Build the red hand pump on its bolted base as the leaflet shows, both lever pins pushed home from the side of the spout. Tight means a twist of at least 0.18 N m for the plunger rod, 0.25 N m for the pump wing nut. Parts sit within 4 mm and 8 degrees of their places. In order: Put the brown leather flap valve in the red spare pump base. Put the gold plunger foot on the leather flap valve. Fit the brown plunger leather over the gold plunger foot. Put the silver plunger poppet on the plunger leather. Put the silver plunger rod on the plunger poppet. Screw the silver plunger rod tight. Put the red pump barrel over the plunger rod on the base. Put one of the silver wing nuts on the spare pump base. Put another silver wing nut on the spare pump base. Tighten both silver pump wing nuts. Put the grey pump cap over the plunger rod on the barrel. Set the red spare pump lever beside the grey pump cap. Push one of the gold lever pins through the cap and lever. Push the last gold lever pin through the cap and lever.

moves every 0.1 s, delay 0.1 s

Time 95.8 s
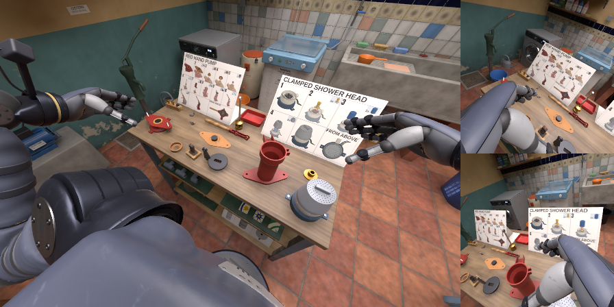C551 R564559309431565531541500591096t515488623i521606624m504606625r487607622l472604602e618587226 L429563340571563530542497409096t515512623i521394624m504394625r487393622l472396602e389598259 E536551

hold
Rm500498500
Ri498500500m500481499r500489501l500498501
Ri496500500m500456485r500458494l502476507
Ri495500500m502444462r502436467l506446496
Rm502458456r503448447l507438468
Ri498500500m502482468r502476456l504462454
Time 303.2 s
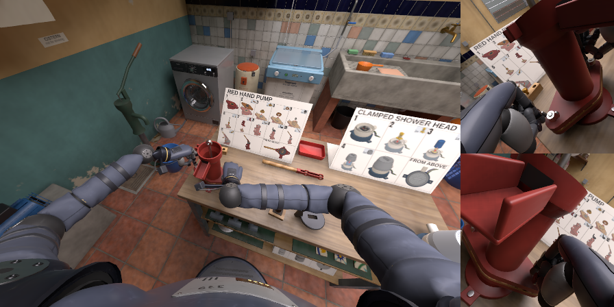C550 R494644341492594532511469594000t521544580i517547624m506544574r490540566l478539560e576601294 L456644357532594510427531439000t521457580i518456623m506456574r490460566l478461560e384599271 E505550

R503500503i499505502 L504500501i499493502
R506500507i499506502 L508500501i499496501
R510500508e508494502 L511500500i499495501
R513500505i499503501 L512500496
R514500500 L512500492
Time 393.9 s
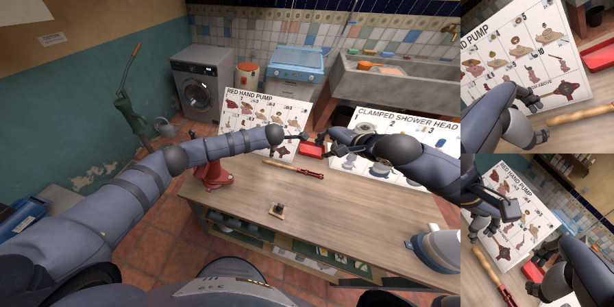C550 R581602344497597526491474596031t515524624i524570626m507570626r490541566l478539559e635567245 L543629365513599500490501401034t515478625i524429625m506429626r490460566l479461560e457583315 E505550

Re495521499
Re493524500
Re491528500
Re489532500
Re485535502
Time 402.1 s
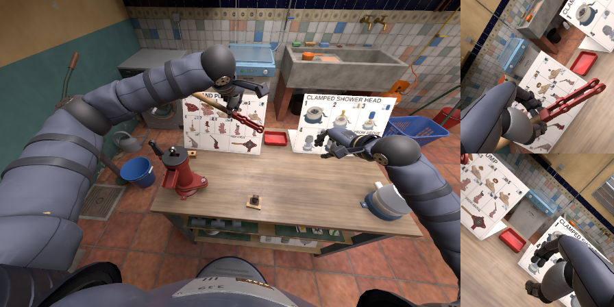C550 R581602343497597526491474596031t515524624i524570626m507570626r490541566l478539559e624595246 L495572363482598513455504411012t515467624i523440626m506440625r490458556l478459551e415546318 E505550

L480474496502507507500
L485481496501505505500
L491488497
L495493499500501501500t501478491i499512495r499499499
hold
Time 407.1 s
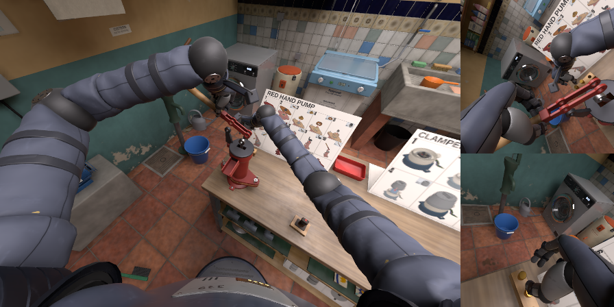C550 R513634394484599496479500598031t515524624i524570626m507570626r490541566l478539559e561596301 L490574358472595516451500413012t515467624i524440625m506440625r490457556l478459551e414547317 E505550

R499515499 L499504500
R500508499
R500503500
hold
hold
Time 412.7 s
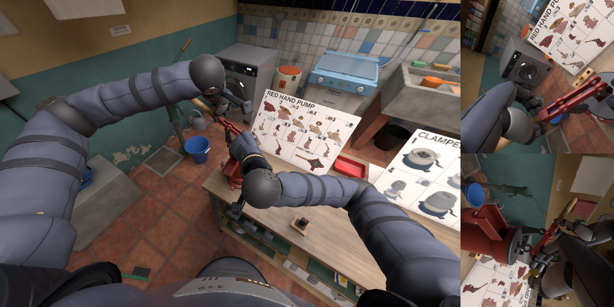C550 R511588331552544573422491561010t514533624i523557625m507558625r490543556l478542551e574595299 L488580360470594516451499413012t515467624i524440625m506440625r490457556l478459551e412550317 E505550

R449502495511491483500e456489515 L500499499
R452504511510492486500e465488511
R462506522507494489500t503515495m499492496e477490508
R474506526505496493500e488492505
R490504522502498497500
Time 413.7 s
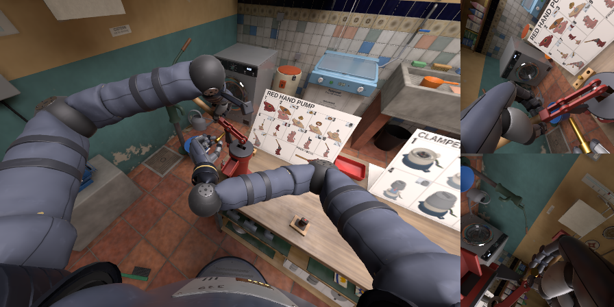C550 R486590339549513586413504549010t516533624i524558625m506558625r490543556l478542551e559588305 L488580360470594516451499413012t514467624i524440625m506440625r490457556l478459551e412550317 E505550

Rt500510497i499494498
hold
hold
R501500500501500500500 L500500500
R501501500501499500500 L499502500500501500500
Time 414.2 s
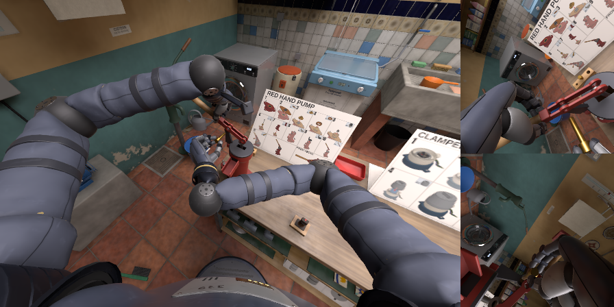C550 R486590340549513586413504549010t515533624i524558625m506558625r490543556l478542551e560589305 L488580360470594516451499413012t514467624i524440625m506440625r490457556l478459551e412550317 E505550

R501501500501499499500 L498503501
L498504501
L498504501500500499500
L498504500i498512496m500510496
L498503500
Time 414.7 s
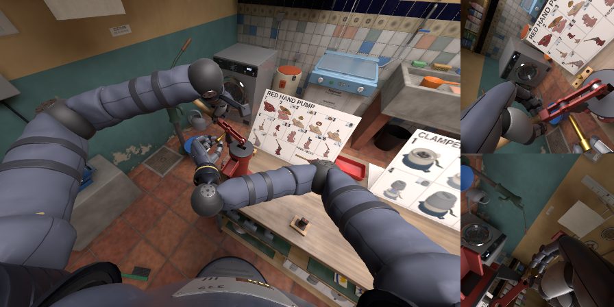C550 R487590340548512587412504548010t515533624i524558625m506558625r490543556l478542551e560588305 L487583360471594516450499413012t514467624i524440625m506440625r490457556l478459551e411551316 E505550

L499502500500501500500
hold
hold
hold
R501500500502501499500 L500500499501500500500
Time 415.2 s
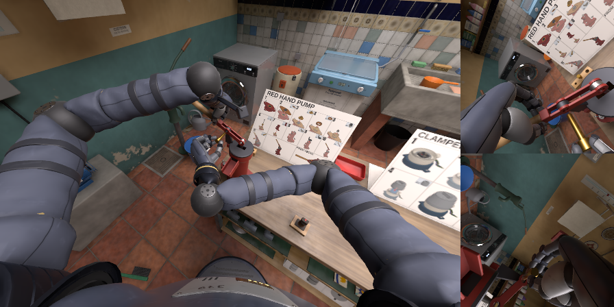C550 R486590340548512587412504548010t515533624i524558625m506558625r490543556l478542551e560588305 L486584361471594516449500414012t515467624i524440625m507440626r490457556l478459551e410552316 E505550

R501500501504502498500 L499500499
L499500499501499500500
R500499501
R502499503
R505500506
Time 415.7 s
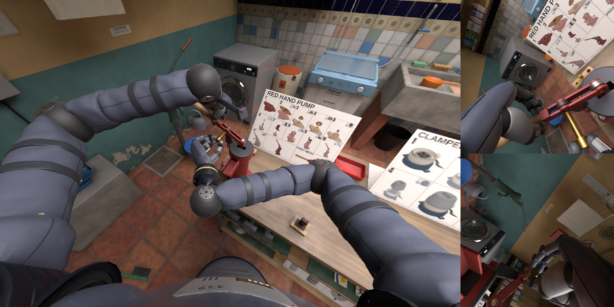C550 R487590341550508586413504550010t515533624i524558625m506558625r490543556l478542551e560588305 L486584361471594518450501413012t515467624i524440625m507440626r490457556l478459551e410553315 E505550

R506500508
R506500509
R506500510
R506499510
R507499509
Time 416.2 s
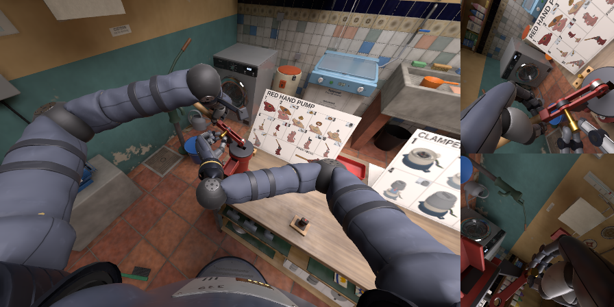C550 R490590345550508586413504550010t515533624i524558625m506558625r490543556l478542551e564588305 L486584361471594518450501413012t515467624i524440625m507440626r490457556l478459551e409553315 E505550

R507500509
R506500508e507494502
R504500506t499507498i499496499m500496498
R502499504t500502499i500499499m500499499
R501499502t500499500i500501500m500501500
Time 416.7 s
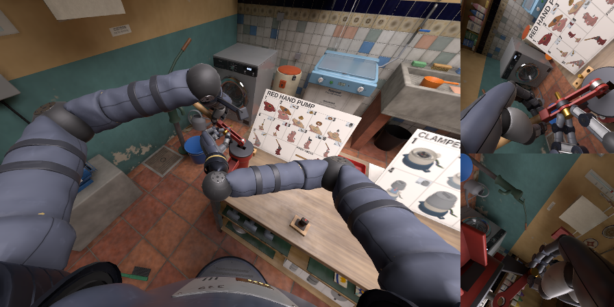C550 R492590350550508586413504550011t515532624i524558625m506558625r490543556l478542551e568585306 L486584361471594518450501413012t515467624i524440625m507440626r490457556l478459551e409553315 E505550

Rt500498500i500502500m500503500 Lt503478492i497513495m498511495
R501500500t500497500i500504500m500504501
Rt500496500i500505500m500506501
Rt500495500i500507500m500510501r500498504l501498503
Rt500498500m500510501r500499503l500499503
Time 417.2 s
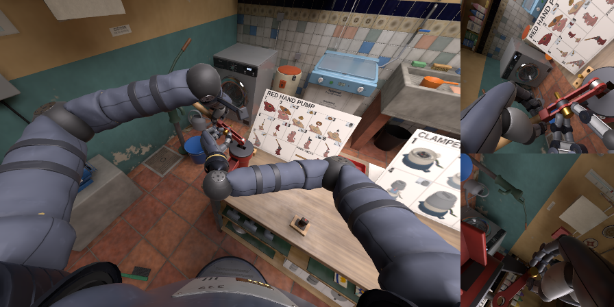C550 R493590350550508586413504550019t515528624i524563625m506561625r490543556l478542551e568585306 L486584361471594518450501413012t515467624i523440625m506440626r490457556l478459551e410553316 E505550

Rm501509501r500498507l500499504
Rm501507501r500500504l500499502
Rl501498504
R500500499r500500502
R497500495m500502501r500500502l501499503
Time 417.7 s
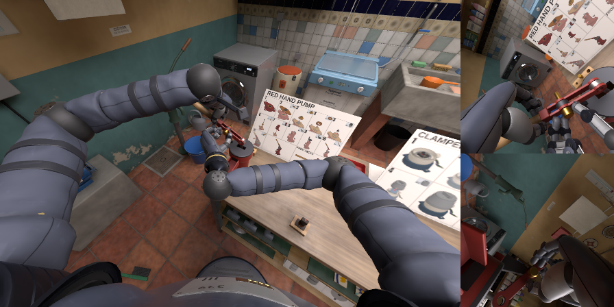C550 R493590350550508586413504550027t515527624i524567625m507570625r490541563l478539557e568585306 L486584361471594518450501413012t515467624i523440625m506440626r490457556l478459551e410553316 E505550

R495500488499500500500t500497500i499503500m500504501r500500502
R501498479493499503500m499500500r500500502l500500502
R512496472486498507500m500498499
R529495473479497511500i500501500r500499501
R544495477473497513500m500498500
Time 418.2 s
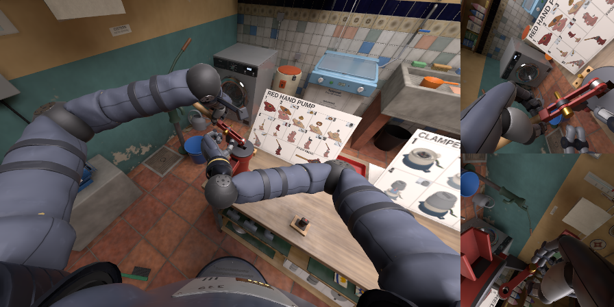C550 R497590339546529584412505546031t515524624i523570625m506571625r490541566l478539560e573588303 L486584361471594517450501413012t515467624i523440625m506440626r490457556l478459551e410553316 E505550

R552495485471497514500e557499480
R554496494471496513500 L501499500
R552498510476497511500
R548501525482498509500
R541503538488499506500
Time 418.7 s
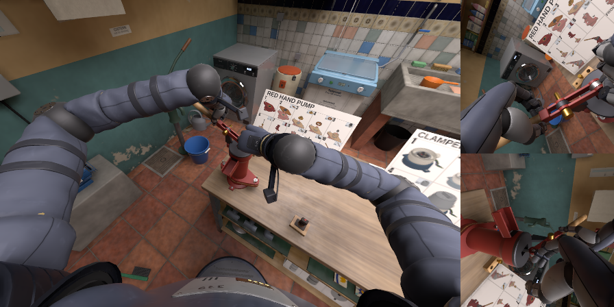C550 R523591340530572563408506538031t515524624i523570625m506570625r490540566l478539560e602586290 L486584361471594518450501413012t515467624i523440625m506440626r490457556l478459551e409553316 E505550

R535505544492499504500 Lt502478492m500512495
R527510548491499505500
R520517549487499507500
R509526546481498509500 L500499500
R499534543477497511500
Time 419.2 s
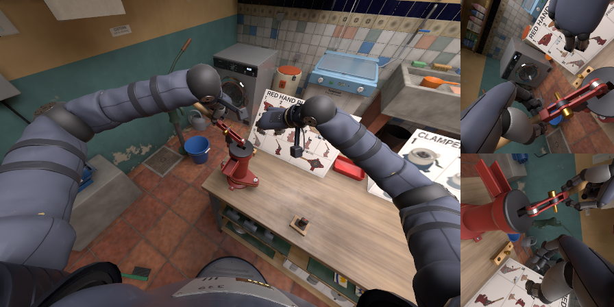C550 R536597362522585548407504536031t515524624i523570625m506570625r490540566l478539560e608583287 L486584361471594518450501413012t515467624i523440625m507440626r490457556l478459551e409553316 E505550

R489539539478497511500
R484542535482498509500
R480542531488498506500
R477542529494499503500
R476541527
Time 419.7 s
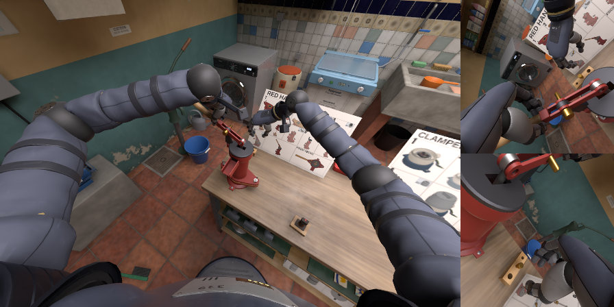C550 R527621381505599516405500530031t515524624i523570625m506570625r490540566l478539560e585585301 L486584361471594518450501413012t515467624i523440625m507440626r490457556l478459551e410553315 E505550

R477540524
R483536517
R490531510
R496524504
R499517501
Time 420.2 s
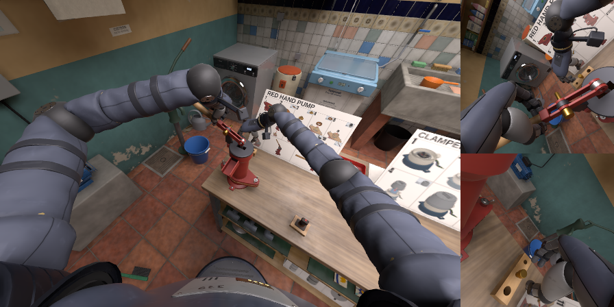C550 R520639390505599516405500531031t515524624i523570625m506570625r490540566l478539560e570588304 L486584361471594518450501413012t515467624i523440625m507440626r490457556l478459551e410553315 E505550

R500509499
hold
R500500500
hold
hold
hold
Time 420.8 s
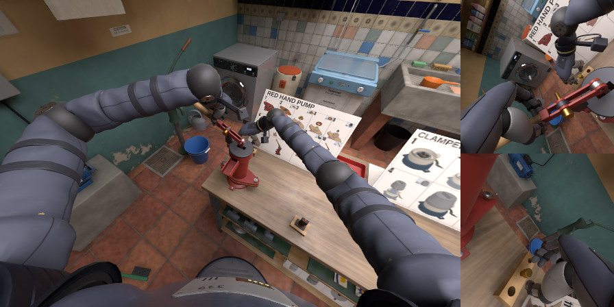C550 R519641390506598517405500531031t515524624i523570625m506570625r490540566l478539560e569588304 L486584361471594518450501413012t515467624i523440625m507440626r490457556l478459551e410553316 E505550

hold
R500504499500499500500
R500508499
R500510500499499500500
R500509500499499500500t500503500i500496500m500496500
R500505500500499500500t500504500m500495500
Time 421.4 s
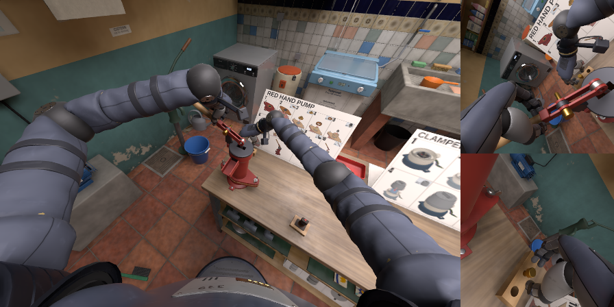C550 R520645390505599516404500529031t515524624i523570625m506570625r490540566l478539560e567589304 L486584361471594518450501413012t515467624i523440625m507440626r490457556l478459551e410553316 E505550

R500502499t500504500i500495500m500495500
Rt500504500i500495500m500495500
Rt500503500i500495500m500495500
R500500500t500503500i500495500m500495500
Rt500503500i500495500m500495500
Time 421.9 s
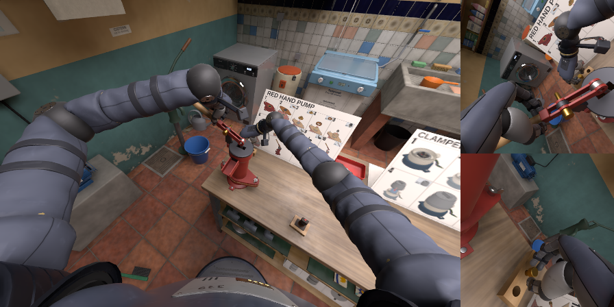C550 R520646390505599516404500529016t515530624i524561625m506561626r490540566l478539560e566589304 L486584361471594518450501413012t515467624i523440625m507440626r490457556l478459551e409553316 E505550

Rt500504500i500495500m500495500
Rt500504500i500495500m500494500
Rt500502499i500499499m500498499
Rt500508497i499497498m500497497r500500499l501501498
Rt501515495i499495497m500495496r500500497
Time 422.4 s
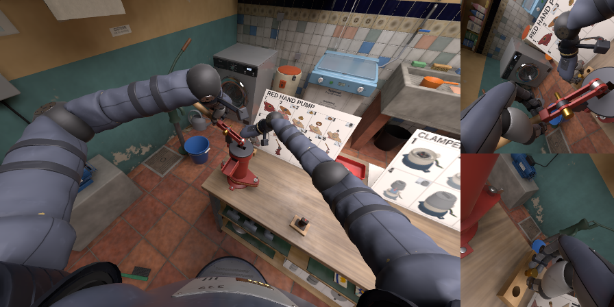C550 R519646390505599516404500529012t515530625i524558625m506557626r490540566l478539560e566589304 L486584361471594518450501413012t515467624i523440625m507440626r490457556l478459551e410553316 E505550

Rt501516495i499493498m500493497l501501497
Rr500500497
R500498499m499493497r500500497l501500498
R500497499l500500498
R500493500r500500497l500500498
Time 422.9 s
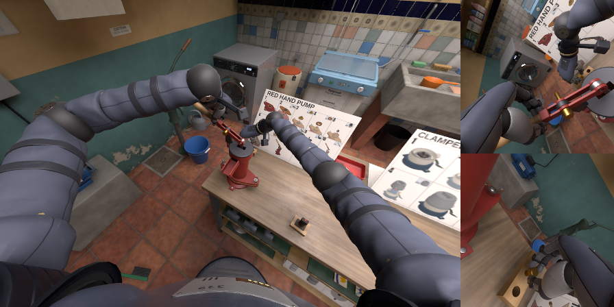C550 R519645390505599516404500529010t515533624i524558625m506558625r490540561l479540556e567589304 L486584361471594518450501413012t515467624i523440625m507440626r490457556l478459551e410553316 E505550

R500487500 Lt502479492i499512495m498512494
R500476499r500501497l500501498
R501466498501500500500
R503459495505501498500
R504458490509501496500t502513496r500501498l500501498e532495494
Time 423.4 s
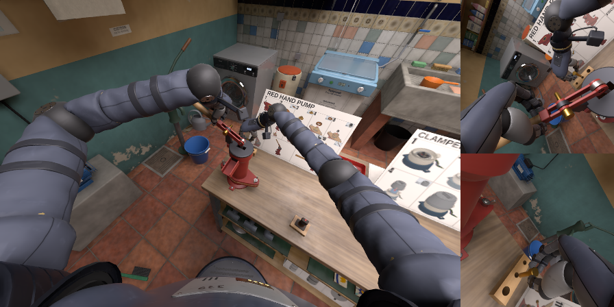C550 R520631389506598520404500529009t515533624i524557625m506557625r490541558l478541553e573587304 L486584361471594517450501413012t514468625i524441625m506441625r490457556l478459551e410553315 E505550

R506457483514502493500
R507455477518503491500
R507454473521503491500r500501499
R506454472521503490500
R506454471521503490500
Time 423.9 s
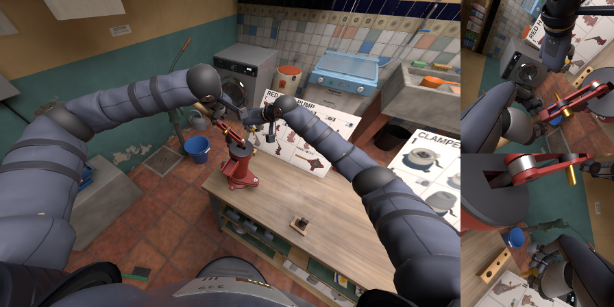C550 R524610380521586547406504534009t516533624i524557625m506557625r490542556l478542551e590585298 L486584361471594517450501413012t514468625i524441625m506441625r490457556l478459551e409553316 E505550

R506455471521503490500
R504459469520503490500
R501464468520503490500
R497473467521503490500
R492482466521503489500
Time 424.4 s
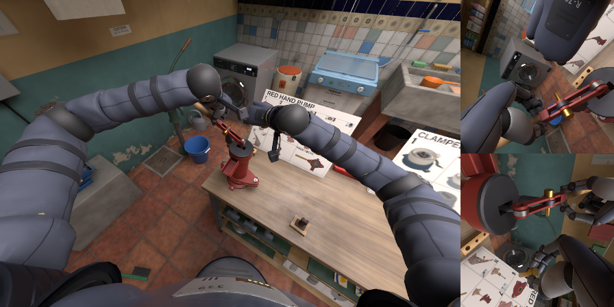C550 R527586363538553575410505542009t516533624i524557625m506557625r490542556l478542551e601583293 L486584361471594517450501413012t514468625i524441625m506441625r490457556l478459551e409553316 E505550

R486491465521503489500
R482497464521503490500
R478504462521503490500
R476508461521504489500
R475511460522504489500i498493497r500501500
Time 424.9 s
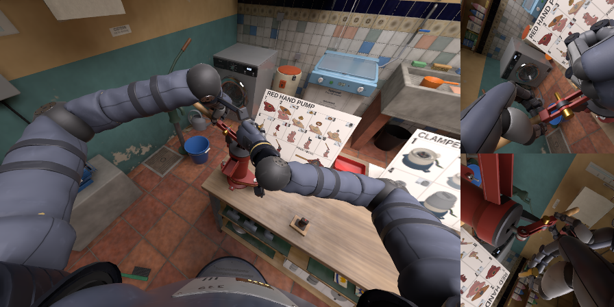C550 R518584344549513586413504549009t516533624i524557625m506557625r490542556l478542551e591593292 L486584361471594517450501413012t514468625i524441625m506441625r490457556l478459551e409553316 E505550

R473513461521503490500e468523501
R469519468518503492500e463522501
R464525477514502494500e461527493
R466526488508501496500e466528486
R473524497e475520488
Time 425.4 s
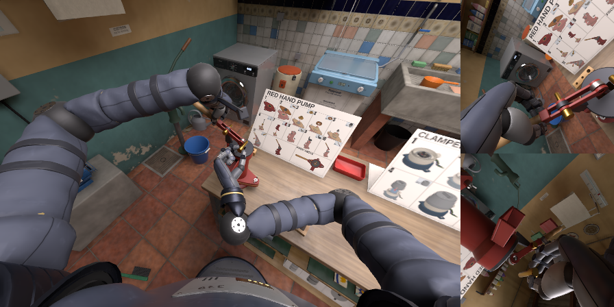C550 R503592329552483584415500553009t516533624i524557625m506557625r490543556l478542551e577604291 L486584361471594517450501413012t514468625i524441625m506441625r490457556l478459551e410553315 E505550

R487515506 Lt503477492i497511496m500511495
R500505510
R505501508
hold
hold
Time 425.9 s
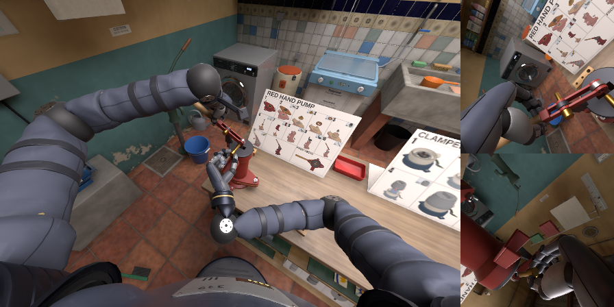C550 R499598332553482583415500553009t516533624i524557625m506557625r490543556l478542551e571609288 L486584361471594517450501413012t514468625i523441625m507441625r490457556l478459551e409553315 E505550

hold
hold
R501499500500499500500 L500499500499500500500
R502498501499498501500 L500499501498500500500
L500499501498500500500
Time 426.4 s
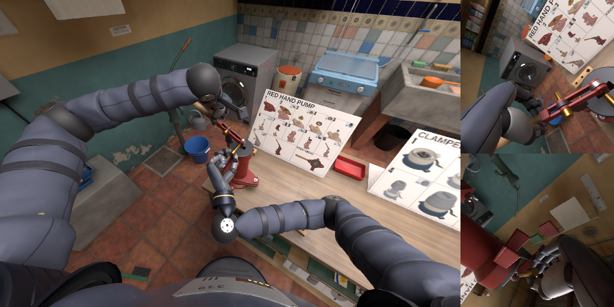C550 R499598332552482584415500553009t516533624i524557625m506557625r490543556l478542551e572608289 L486584361471594517450500413012t515468625i523441625m507441625r490457556l478459551e410553316 E505550

R500499500500499500500 L500499500498500500500
hold
R500500499 L500498500499499500500
hold
hold
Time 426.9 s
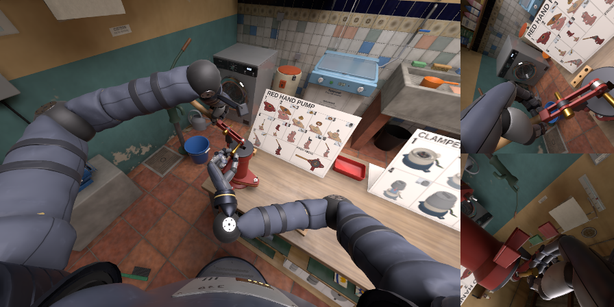C550 R499597332551483585414500551009t516533624i524557625m506557625r490543556l478542551e573608289 L486584361471595514451497413012t515468625i523441625m507441625r490457556l478459551e410552316 E505550

Rt500513496
L500499499
hold
hold
R501500501 L500500499499501499500
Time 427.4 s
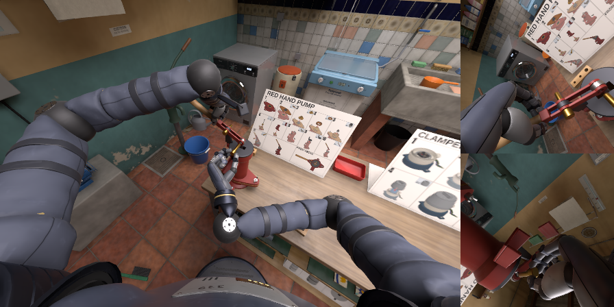C550 R499597332551483585414500551009t515533624i524557625m506557625r490543556l478542551e573608289 L486584361471595514451497413012t515468625i523441625m507441625r490457556l478459551e410552316 E505550

R501500502
R501500501500499500500 L500499500
R501500501
R502500503
R504499505
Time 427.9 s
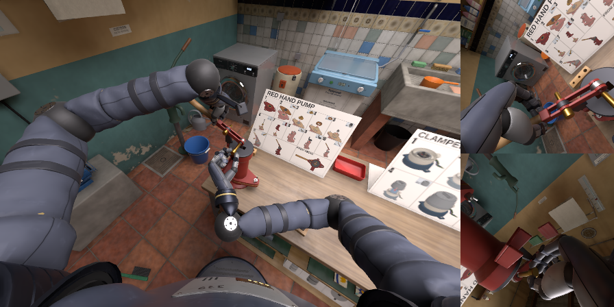C550 R500598334550483585414500551009t515533624i524557625m506557625r490543556l478542551e574607289 L486584361472595513450497413012t515468625i523441625m507441625r490457556l478459551e410553316 E505550

R505499507
R506499509
R507500510
R507500510
R506500510
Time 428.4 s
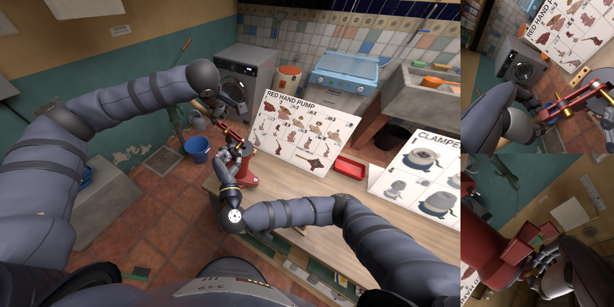C550 R503598338550483585414500551009t515533624i524557625m506557625r490543556l478542551e577606289 L486584361472595513450497413012t515468625i523441625m507441625r490457556l478459551e410553316 E505550

R506500510e506494503
R505500508e505494503
R504499506t501510497i499495498m500495497
Rt500503499i500498499m500498499
R501500501t500499500i500501500m500501500
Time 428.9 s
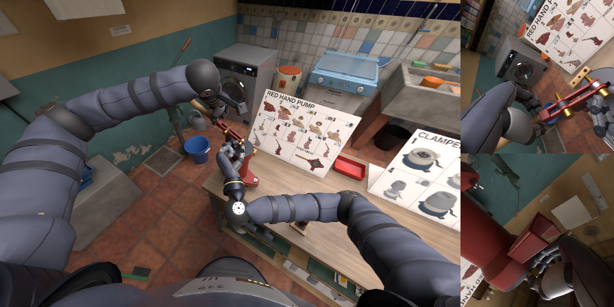C550 R505597342550483585414500551010t515533624i524557625m506558625r490543556l478542551e581604290 L486584361472595513450497413012t515468625i523441625m507441625r490457556l478459551e410553316 E505550

Rt500498500i500502500m500502500
Rt500497500i500504500m500503500
Rt500496500i500504500m500504500
Rt500495500i500506500m500507500r500498503l501498502
Rt500498500r500499503l500499503
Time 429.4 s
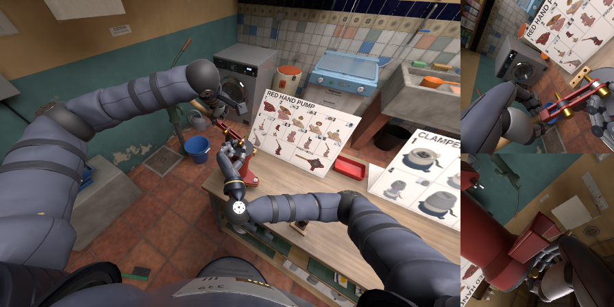C550 R505598343550483585414500551019t515528624i524562625m506562625r490543556l478542551e581603290 L486584361472595513450497413012t515468625i523441625m507441625r490457556l478459551e410553316 E505550

Ri500504500r500498507l501498506
Rr500500504
Rr500500504l500500503
Rr500500502l500500502 L500500499t501483494i499508497m499508496
R497499495l500500502 Lt500494498i500503499m500503499
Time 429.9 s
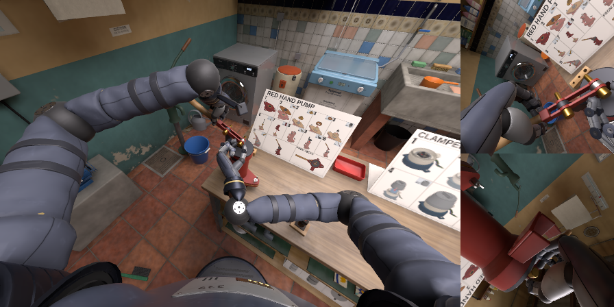C550 R505598343550483585414500551025t515527624i524567625m506567625r490541564l478540558e581603290 L486584361472595513450497413012t515468625i523441625m507441625r490457556l478459551e410553316 E505550

R494499489r500500502 L500501500t500501500i500499500m500499500
R493496483r500499502 L500500500t500502500i500498500m500498500
R496490480 Lt500503500i500497500m500497500
R507478481e503497502 Lt500504500i500496500m500496500
R518468483e512491504 L501499499t500510500i500488500m500488500r500502504l500501504e499496500
